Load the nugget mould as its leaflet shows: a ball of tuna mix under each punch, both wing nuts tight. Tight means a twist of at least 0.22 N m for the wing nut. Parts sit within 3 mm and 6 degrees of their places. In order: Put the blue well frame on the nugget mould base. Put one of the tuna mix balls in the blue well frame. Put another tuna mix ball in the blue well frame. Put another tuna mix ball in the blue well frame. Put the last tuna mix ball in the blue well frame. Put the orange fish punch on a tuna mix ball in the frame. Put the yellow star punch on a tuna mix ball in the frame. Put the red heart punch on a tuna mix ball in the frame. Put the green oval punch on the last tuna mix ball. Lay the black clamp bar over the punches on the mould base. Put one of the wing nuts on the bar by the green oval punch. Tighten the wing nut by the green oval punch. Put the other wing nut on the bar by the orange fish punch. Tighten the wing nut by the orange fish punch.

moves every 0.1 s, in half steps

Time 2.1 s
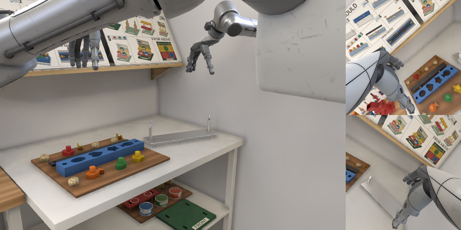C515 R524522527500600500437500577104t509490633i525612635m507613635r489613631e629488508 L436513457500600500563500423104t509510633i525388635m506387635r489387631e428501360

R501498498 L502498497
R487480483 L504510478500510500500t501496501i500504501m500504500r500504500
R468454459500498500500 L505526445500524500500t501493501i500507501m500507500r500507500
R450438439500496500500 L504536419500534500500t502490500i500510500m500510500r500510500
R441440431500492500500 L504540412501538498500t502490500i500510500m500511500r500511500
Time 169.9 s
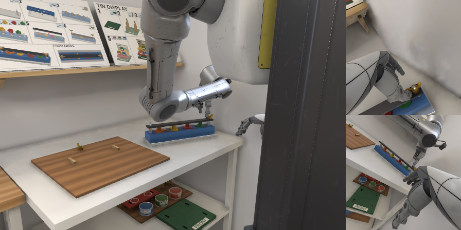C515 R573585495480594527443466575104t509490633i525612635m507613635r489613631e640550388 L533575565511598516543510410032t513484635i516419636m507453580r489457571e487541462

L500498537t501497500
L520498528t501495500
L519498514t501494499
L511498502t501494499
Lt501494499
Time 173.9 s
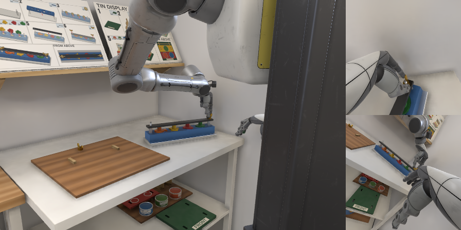C515 R573585495480594527443466575104t509490633i525612635m507613635r489613631e640550388 L541575560519598504464511407009t516467634i516430636m507453574r489456566e460521472

L500498500500516500500i501501499m500500503
L500498500500512500500r500500502
Lm500500502
Li500501500r500500502
Lt500498500i501504500r500500501
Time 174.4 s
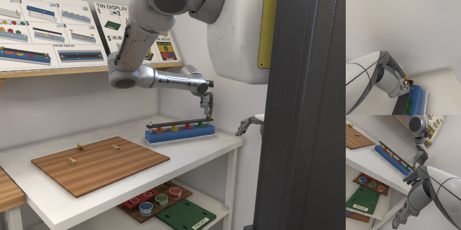C515 R573585495480594527443466575104t509490633i525612635m507613635r489613631e640550388 L541575560520598502458511410010t516467634i516429635m507453577r489456569e459518473

L501496498500500500500t500497499i501505499m499500499r500500499
L501496498500488500500t500499499i501503499m499500500r500500499
L498488496500476500500t499504500i500498500m500500502r500500501
L481458489502480501500t499507500i500494500r500501503
L459432477t499507501m500500503
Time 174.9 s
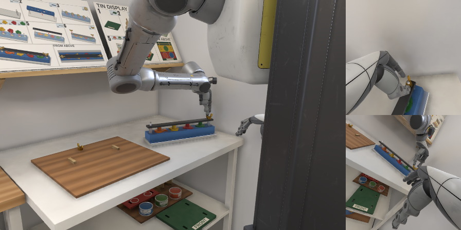C515 R573586496480594527443466575104t509490633i525612635m507613635r489613631e640550388 L539572559519598505470510405013t515470634i516428635m507453579r489456570e459521471

L429446465500496503500i500496500
L409474455497494503500t500502500e421476463
L399496452496494505500
L399504452498494506500
L400508450498494506500
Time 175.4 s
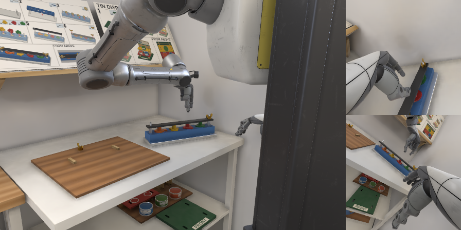C515 R573585495480594527443466575104t509490633i525612635m507613635r489613631e640550388 L514565548515599506476509403020t514475634i517424635m507453580r489457571e439517460

L400508450496494505500
L400508450497494503500e434476435
L402506452499494504500
L399508452498492506500
L400506453496492505500
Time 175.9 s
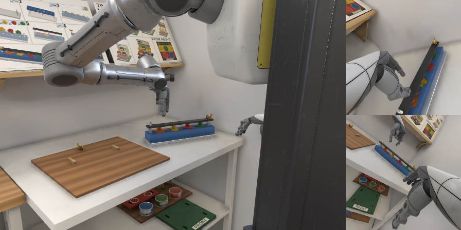C515 R573585495480594527443466575104t509490633i525612635m507613635r489613631e640550388 L487568535511599505481507402020t514475634i517424635m507453580r489457571e423512441

L402506452497494503500
L403508453497494503500
L403506453498494506500e459458438
L403506453498492506500e462454440
L402506452496492505500
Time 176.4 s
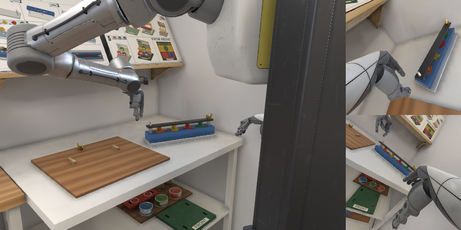C515 R573585495480594527443466575104t509490633i525612635m507613635r489613631e640550388 L461570523507600504487504401020t514475634i517424635m507453580r489457571e411502423

L403506453497494503500
L403506453499494504500
L404506452498492506500
L403506453496492505500
L403506453497494503500
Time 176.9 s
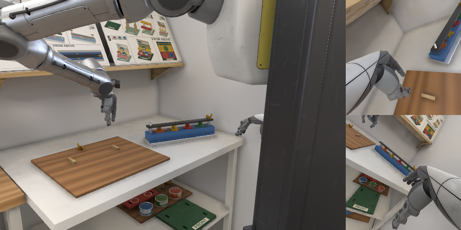C515 R573585495480594527443466575104t509490633i525612635m507613635r489613631e640550388 L434572511504600502493502400020t514475634i517424635m507453580r489457571e405491408

L405508454499494504500
L409514455499492504500
L419524459497494503500
L428536464497494503500
L449554474497496503500
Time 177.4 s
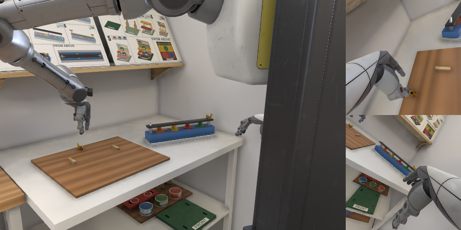C515 R573585495480594527443466575104t509490633i525612635m507613635r489613631e640550388 L412579500501600500499500400020t514475634i517424635m507453580r489457571e403485399

L470562482
L488540492
L497512497500498503500
L504498498
hold
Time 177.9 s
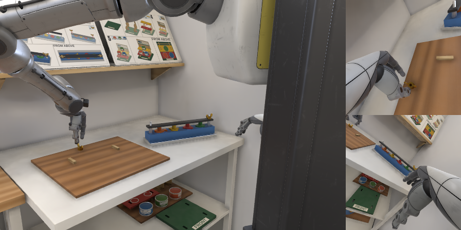C515 R573585495480594527443466575104t509490633i525612635m507613635r489613631e640550388 L409586499500600500500500400020t514475634i517424635m507453580r489457571e404490399

L503500500
L501516498502502501500
L501530496
L502534494
L503528497
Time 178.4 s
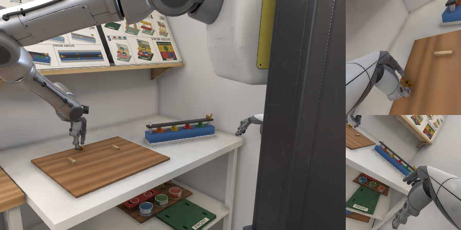C515 R573585495480594527443467575104t509490633i525612635m507613635r489613631e640550388 L409593498500600500499500400020t514475634i517424635m507453580r489457571e405495399

L501514498
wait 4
L504498498
hold
hold
hold
Lt501497500i500502500
Lt501495500i500504500
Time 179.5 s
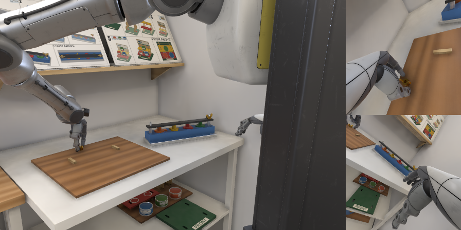C515 R573585495480594527443466575104t509490633i525612635m507613635r489613631e640550388 L409594498500600500499500400018t515473634i517425635m507453580r489457571e406497399

hold
Lt501496500i500504500
Li500504500
Lt501497500i500504500
Li500504500
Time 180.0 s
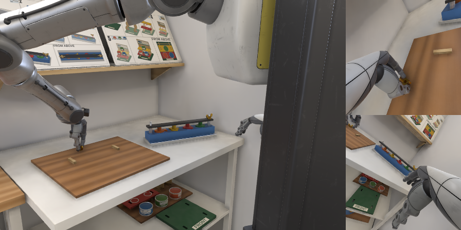C515 R573585495480594527443466575104t509490633i525612635m507613635r489613631e640550388 L409594498500600500499500400010t516468634i517431635m507453580r489457571e406497399

Lt501497500i500504500
Lt500497500i500504500
Lt500497500i500505500
Lt500499500i500502500
Lt500495499i501506498m500500498r500499499
Lt501489497i502511496m500500496r500500497
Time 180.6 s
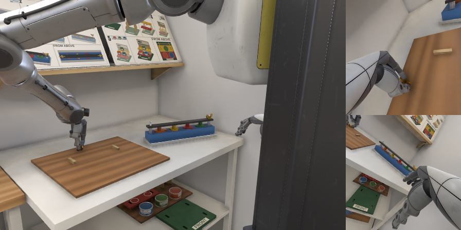C515 R573585495480594527443466575104t509490633i525612635m507613635r489613631e640550388 L409594498500600500499500400006t516466634i517434636m507453580r489457571e406496399

Lt501488496i502512496
L510476501t501486496i502512496m500500497r500500497e493478505
L520440507t501487496m500500497r500500497e487456502
L542422518t501488496m500500497r500500497e489458504
L567434526t501488496m500500497r500500497e496484510
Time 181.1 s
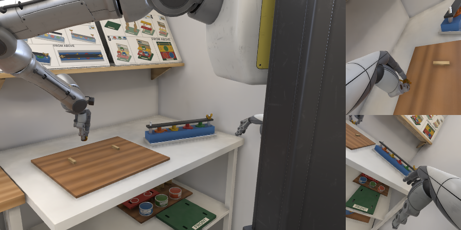C515 R573585495480594527443466575104t509490633i525612635m507613635r489613631e640550388 L415583501499600500499500400004t516465634i518436635m507453574r489457566e404490399

L583452535t501488496m500500497r500499497
L589466540t501488497m500500497r500499497
L592474540t499496499m500500497r500499497
L592474540t499496499m500500497r500499498
L594474539t499506503i499494503m500500509r500501509
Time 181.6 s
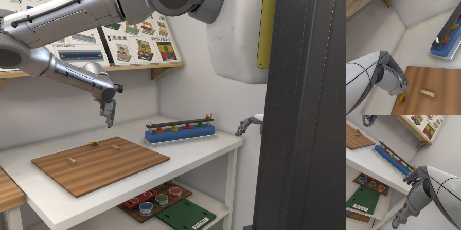C515 R573585495480594527443467575104t509490633i525612635m507613635r489613631e640550388 L438575512499600500499500400000t518457632i519444633m507453570r489455562e406496407

L594474539t499503503i498496503
L594474539t500502502i499497502e519528561
L595474540t501496501i500503501
L579478534t501495500i501505500
L544486517t501495500i501505500
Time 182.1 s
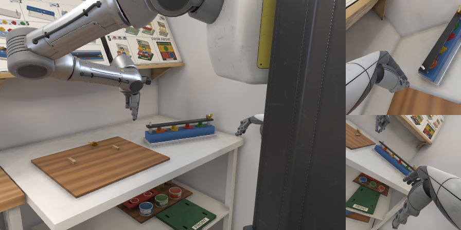C515 R573585496480594527443467575104t509490633i525612635m507613635r489613631e640550388 L460569522499600500499500400000t517457635i518442636m507453580r489457571e411504422

Lt501496499i501505499
L501498496t501491497i501510497m500500498r500500498
Lt501491497i500505498m500500497r500500497
L503498500t502483495i499488502m499501505r500500499
Lt506467488i499451501m498490536r500502518
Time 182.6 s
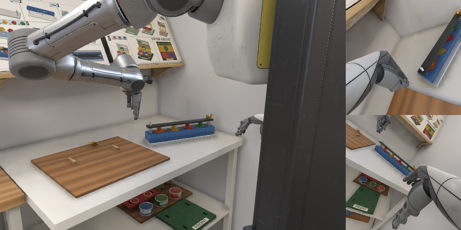C515 R573585495480594527443466575104t509490633i525612635m507613635r489613631e640550388 L460569521500600500499500400000t518451634i517439637m506454582r489457570e412505423

Lt510451476i502420485m497442558r497474554
Lt510456473i508417469m498393533r493417554
Lt507469477i510445468m500394496r492392520
Lt504485487i509474478r495418488
Lt502493493i505493492
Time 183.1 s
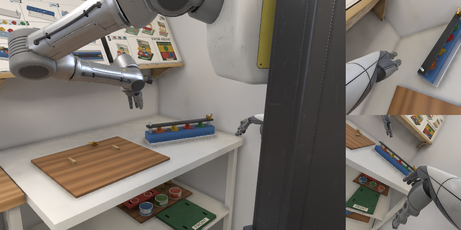C515 R573585495480594527443466575104t509490633i525612635m507613635r489613631e640550388 L460569522500600500499500400038t530397603i527348608m505338614r481353615e412505423

Lt500500499i503502502m500508506r500496496
Lt499505502i503514512m500564524r502534517
Lt498511501i503519515m501610496r506589506
Lt498514500i502526516m501602450r508603460
Li501517509m503555434r506569435
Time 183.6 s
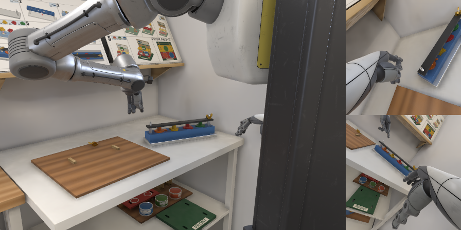C515 R573585495480594527443466575104t509490633i525612635m507613635r489613631e640550388 L460569521500600500499500400000t528408603i530377630m507455596r488454600e412505423

Lt499508501i500511504m501510460r502522450
Lt499504498i501501499m499500490r500501483
Lt500502496i501498498m500500497r500499493
L498492496t500501498i501496497m500500498
L485466484503494500500t500500498i501496497m500499497
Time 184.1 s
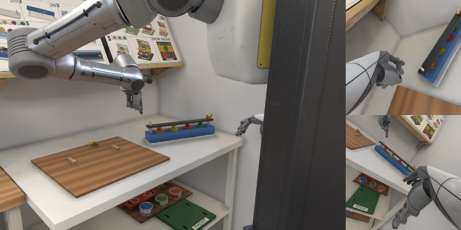C515 R573585495480594527443467575104t509490633i525612635m507613635r489613631e640550388 L460568521500600500499500400000t527415602i530385634m505457573r489459564e412504422

L469450468506488500500t500500501i501496497m501500497
L453480451509482502500t500499500i501496497
L440522440510478501500t500499500i500496497
L433546437511476502500t500500499i500496497m500500498
L432552438511476502500i500496497
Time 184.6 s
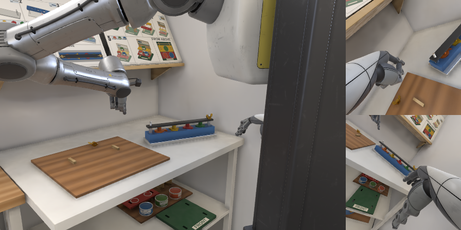C515 R573585495480594527443466575104t509490633i525612635m507613635r489613631e640550388 L447568510498600508515508402000t527415603i530385634m506456571r489459563e408503405

L432554438511476502500i501496497e510520416
L435554438511476502500i501496497e514522420
L437554438512476505500i501496497e520528422
L442556442510478506500i500496497
L453562454507482504500i500496497
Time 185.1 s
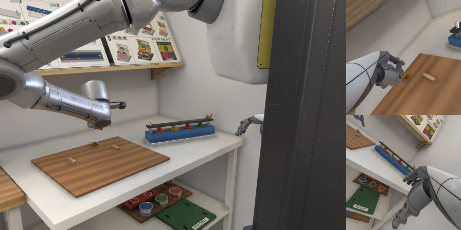C515 R573585495480594527443466575104t509490633i525612635m507613635r489613631e640550388 L428583493493598517537519409000t527415602i530385634m506456571r489459563e412509384

L469562468506488502500i500496497
L488540484503494503500i501496497
Li501496497
Li501496497
Li501496497
L501500498i500496497
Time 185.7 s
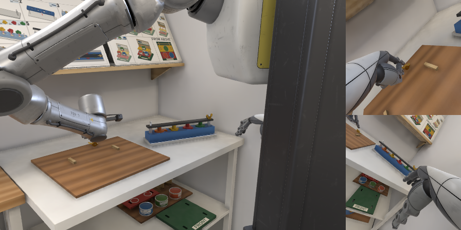C515 R573585495480594527443466575104t509490633i525612635m507613635r489613631e640550388 L425590490491598519540521411000t527415602i531385634m506456571r489459563e417515379

L499506504i500496497
L496510507i500496497
L499506507i501496497
L502502501i501496497
Li501496497
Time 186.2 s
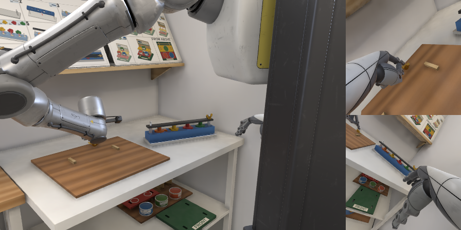C515 R573585495480594527443467575104t509490633i525612635m507613635r489613631e640550388 L424592492491598519540521411000t527415602i531385634m506456571r489459563e417517380

Li501496497
Li500496497
L503502497i500496497
L503506497i500496497
L503506497i501496497
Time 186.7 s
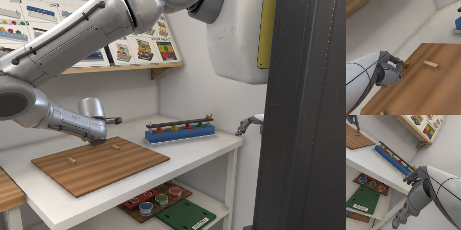C515 R573585495480594527443466575104t509490633i525612635m507613635r489613631e640550388 L424594491491598519540521411000t527415602i530385634m506456571r489459563e418518380

L504506498i501496497
L507504495i501496497
L508500491i500496497
L509500489i500496497
L509500492i500496497
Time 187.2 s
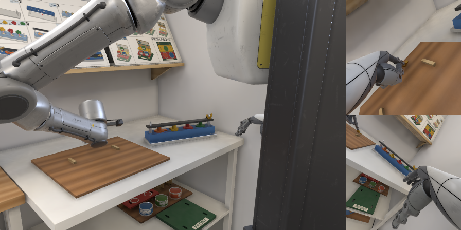C515 R573585495480594527443466575104t509490633i525612635m507613635r489613631e640550388 L425595490491598519540521411000t527415602i530385634m506456571r489459563e419519379

L509502492i501496497
L508504491i501497497
L508504491
L507500492i500498498e500498497
L507486495i500498499e493488499
